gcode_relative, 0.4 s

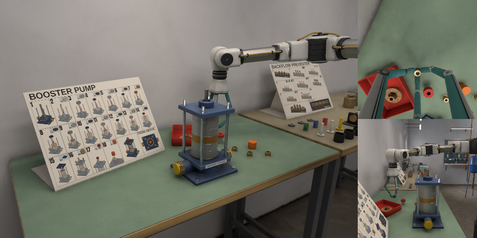R 689 -49 48, 0 0 -100, -100 2 0, 13, tips 0 -13 198, 12 7 199, -11 7 199. Camera -149 811 458, 75 -58 -31, -61 -79 1

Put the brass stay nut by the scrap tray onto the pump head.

G91 G1 X-31.5 Y41.3 Z70.1 A0.0 B0.0 C15.1 S0.0
